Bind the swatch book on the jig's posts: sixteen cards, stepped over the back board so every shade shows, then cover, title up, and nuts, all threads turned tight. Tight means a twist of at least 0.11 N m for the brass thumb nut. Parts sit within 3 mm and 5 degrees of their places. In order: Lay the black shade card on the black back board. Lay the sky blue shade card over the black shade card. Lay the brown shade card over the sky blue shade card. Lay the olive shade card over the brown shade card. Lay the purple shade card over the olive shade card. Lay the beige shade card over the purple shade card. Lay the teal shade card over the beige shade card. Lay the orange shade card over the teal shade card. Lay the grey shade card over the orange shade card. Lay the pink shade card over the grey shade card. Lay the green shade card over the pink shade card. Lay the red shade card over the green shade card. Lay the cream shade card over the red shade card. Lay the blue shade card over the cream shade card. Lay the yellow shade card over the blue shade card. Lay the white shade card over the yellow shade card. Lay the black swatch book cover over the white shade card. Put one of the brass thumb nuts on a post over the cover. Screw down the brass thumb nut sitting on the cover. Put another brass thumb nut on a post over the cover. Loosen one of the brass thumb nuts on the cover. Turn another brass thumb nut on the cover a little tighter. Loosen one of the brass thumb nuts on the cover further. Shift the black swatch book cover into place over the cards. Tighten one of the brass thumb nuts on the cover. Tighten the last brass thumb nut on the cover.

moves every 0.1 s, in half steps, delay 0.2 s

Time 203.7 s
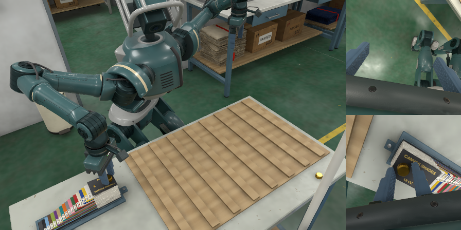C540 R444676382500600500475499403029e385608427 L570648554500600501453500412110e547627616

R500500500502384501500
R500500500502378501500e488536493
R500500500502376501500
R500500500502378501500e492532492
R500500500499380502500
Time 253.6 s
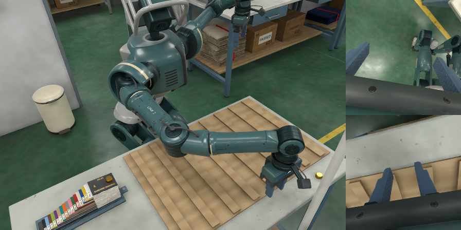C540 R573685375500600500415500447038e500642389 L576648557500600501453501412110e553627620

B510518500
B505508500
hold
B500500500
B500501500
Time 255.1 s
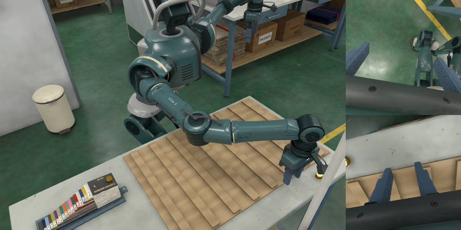C540 R588685384500600500416500446038e515642399 L591648567500600501453500411110e568627630

B505509501
B505509501
B505509500
B506509500
B506510500
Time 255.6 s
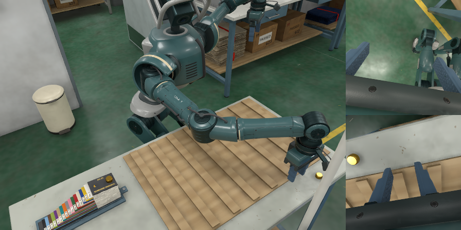C540 R593685387500600500416500446038e520642402 L595648570500600501454500411110e572627632

B506510500
B505509500
B505509500
B505509500
B505509500
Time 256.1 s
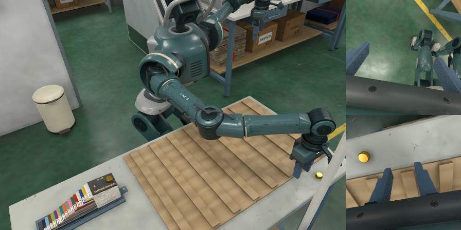C540 R598685390500600500416500446038e525642405 L601648573500600501454500411110e577627635

B505509500
B505508500
B505508500
B504507500
B503506500
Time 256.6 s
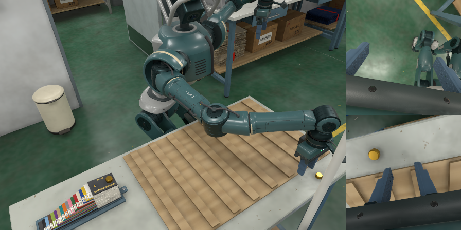C540 R603685393500600500416500446038e529642407 L605648576500600501454500411110e581627638

B503506500
B503505500
B503505500
B502504501
B502503500
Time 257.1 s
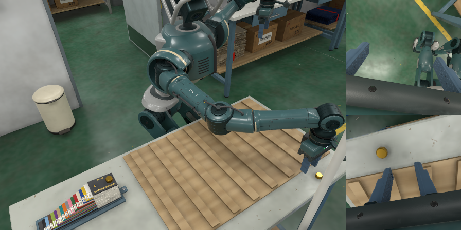C540 R606685395500600500416500446038e533642410 L609648578500600501454500411110e585627641

hold
B501501500
hold
hold
hold
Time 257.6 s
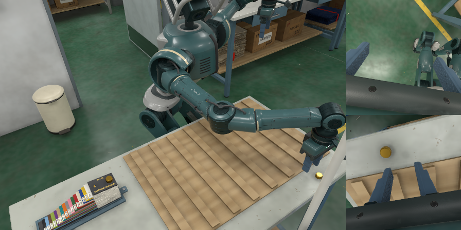C540 R607685396500600500416500446038e534642410 L610648579500600501454500411110e586627641

hold
hold
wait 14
R507502499
R516504498
R527508499
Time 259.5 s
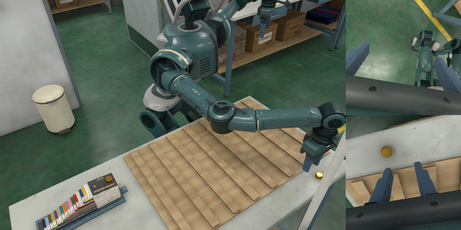C540 R607685396500600500416500446038e534642410 L610648579500600501454500411110e586627641

R536510498
R532508497
R522506499
R512502499
hold
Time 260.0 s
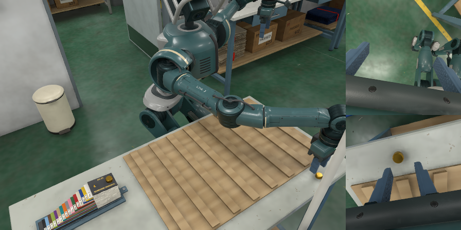C540 R615687395500600501416500446038e544641418 L610648579500600501454500411110e586627641

hold
hold
R502508496
R504516495
R504522495
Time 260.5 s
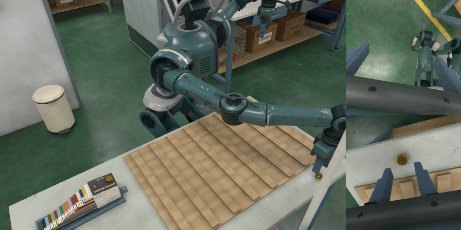C540 R616688395500600500416500446038e545641419 L610648579500600501454500411110e586627641

R503522497
R503526499
R500526500
R500518500
R500508500500500500462
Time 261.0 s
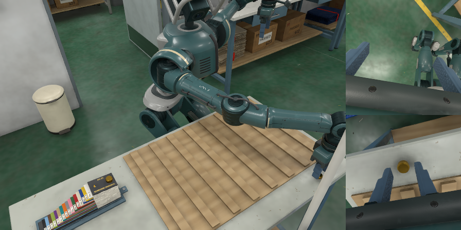C540 R617693394500600500416500446038e546643420 L610648579500600501454500411110e586627641

hold
R500502500
hold
hold
hold
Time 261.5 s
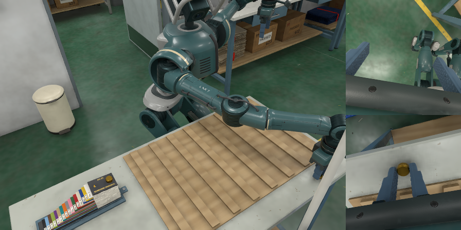C540 R617695394500600500416500446021e546644420 L610648579500600501454500411110e586627641

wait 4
R500498500
R500488500
R500474500
R498452499500502500500
R494432499500506500500
R479414497500508500500
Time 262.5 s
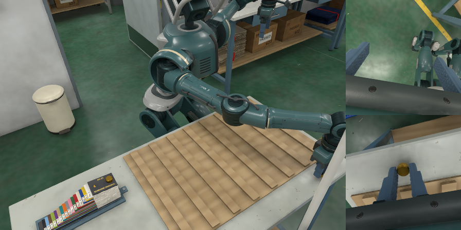C540 R617690394500600500415500447021e546641420 L610648579500600501454500411110e586627641

R460402496500510500500
R429410493500512500500
R399428490500514500500
R379456488502514501500e379494433
R370476486502512501500e368488444
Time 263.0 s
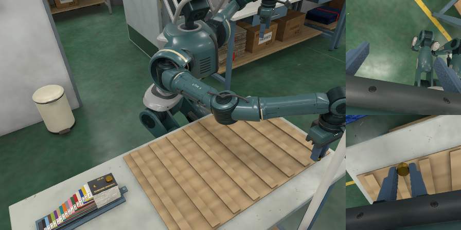C540 R602667393501600499411500455021e531634408 L610648579500600501454500411110e586627641

R368492487502512501500e366492456
R365498488504512502500e364502471
R365502488504512502500
R365502488502514501500
R365500488502514501500
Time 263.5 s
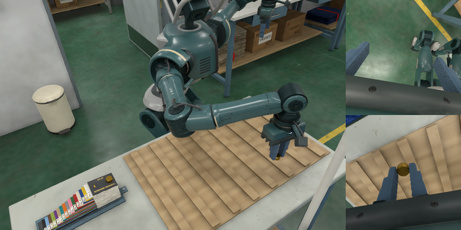C540 R571664390501600500407501464021e502633399 L610648579500600501454500411110e586627641

R366500487501514503500
R366500487501512503500
R366500487502512501500
R366500487500512500500
R366500487499512502500
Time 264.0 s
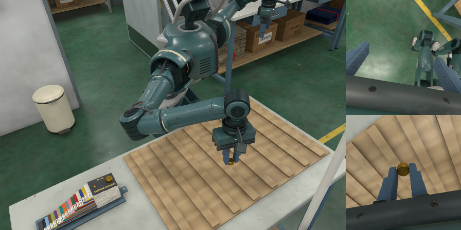C540 R532665386501600500403501477021e463637403 L610648579500600501454500411110e586627641

R364500486501512503500
R366500487502514501500e409500567
R364498486500514500500e410476580 Le498498499
R366498487499512502500e417452588
R366498487498512504500e431436592
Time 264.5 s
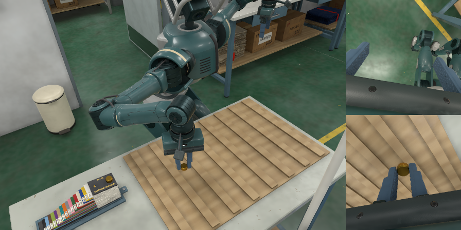C540 R496665382501600500401501489021e436637421 L610648579500600501454500411110e586627641

R366496487499512502500e445424594
R366496487499512502500e461438583
R368496487499514502500e473466567
R374498488500512500500e478492549
R387500489500510500500e485500535
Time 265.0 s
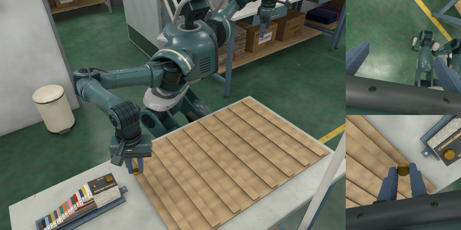C540 R461665378500600500400500501021e423622443 L610648579500600501454500411110e586627641

R404502490499510502500e489502524
R420504493499508502500e494504515
R439506495499506502500e495504511
R456508496
R477506498
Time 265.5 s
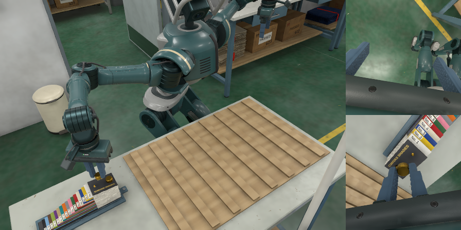C540 R438665376501600500400501508021e421622448 L610648579500600501454500411110e586627641

R492502499
hold
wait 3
R502502501
R503506499
R503510499
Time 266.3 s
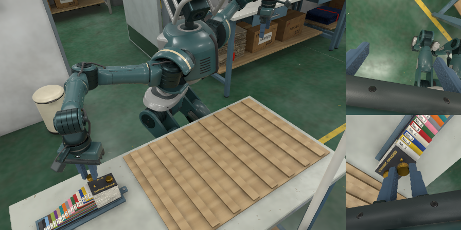C540 R434666376500600499400500509021e420623449 L610648579500600501454500411110e586627641

R503512497
R503512499502500501500
R503512499
R501510498
R500510500
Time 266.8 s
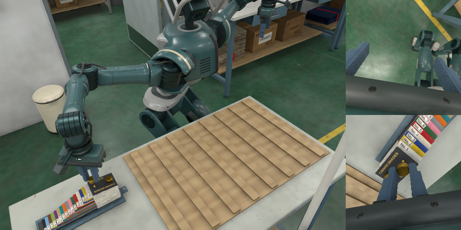C540 R434669375500600500400500509021e420623449 L610648579500600501454500411110e586627641

R500512500
R500512500
R500512500
R500510500
R500510500
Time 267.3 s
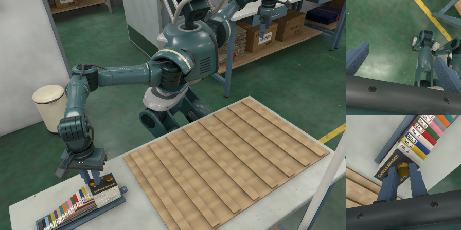C540 R434672375500600500400500509021e420624449 L610648579500600501454500411110e586627641

hold
R500504500
R500504500
R499506502
R500506500
